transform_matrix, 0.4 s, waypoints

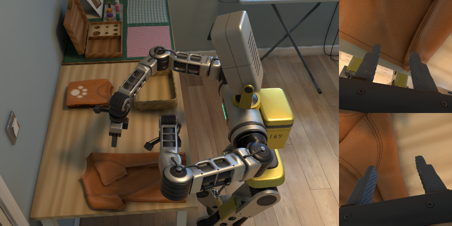R 534 -70 114, 18 1 -98, -9 -100 -2, 60. L 320 48 109, 0 -2 -100, 22 -98 2, 45. Base. Camera 381 918 1271, -5 -69 -72, -100 7 0
right matrix: 0.980 -0.091 0.178 0.534 -0.093 -0.996 0.007 -0.070 0.176 -0.024 -0.984 0.114; gripper: 0.060
left matrix: 0.977 0.215 -0.002 0.320 0.215 -0.976 -0.017 0.048 -0.006 0.016 -1.000 0.109; gripper: 0.045
base: 0.000 0.000 0.000

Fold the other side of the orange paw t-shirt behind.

right matrix: 0.988 -0.075 0.131 0.494 -0.077 -0.997 0.007 -0.087 0.130 -0.017 -0.991 0.120; gripper: 0.051
left matrix: 0.989 0.151 -0.005 0.352 0.151 -0.989 -0.014 0.103 -0.007 0.013 -1.000 0.115; gripper: 0.042
